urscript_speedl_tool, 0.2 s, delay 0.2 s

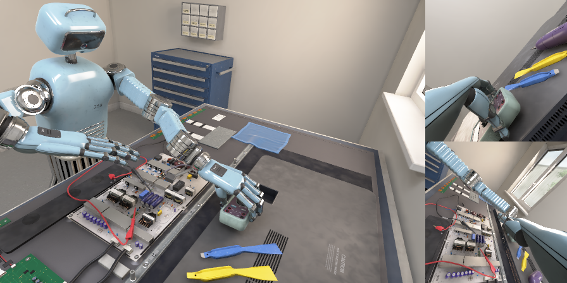R -284 377 477, -3 100 0, 86 2 52, 54, tips 58 140 61, 29 205 87, 5 218 92, -20 206 88, -45 176 76. L 114 498 506, 26 96 6, -82 19 53, 75, tips 16 -41 130, 25 -132 128, 6 -132 127, -11 -131 122, -27 -130 106. Camera 1395, 4 48 87, 100 -8 0

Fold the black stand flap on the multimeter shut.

speedl(in_tool([0.000, 0.000, 0.000, 0.00, 0.00, 0.00]), a=5) # right
rq_move(126) # right
set_thumb([0.000, 0.000, 0.000]) # right
set_index([0.000, 0.000, 0.000]) # right
set_middle([0.000, 0.000, 0.000]) # right
set_ring([0.000, 0.000, 0.000]) # right
set_little([0.000, 0.000, 0.000]) # right
speedl(in_tool([0.003, 0.004, 0.021, -0.09, -0.25, 0.16]), a=5) # left
rq_move(114) # left
set_thumb([0.000, 0.000, 0.000]) # left
set_index([0.000, 0.000, 0.000]) # left
set_middle([0.000, 0.000, 0.000]) # left
set_ring([0.000, 0.000, 0.000]) # left
set_little([0.000, 0.000, 0.000]) # left
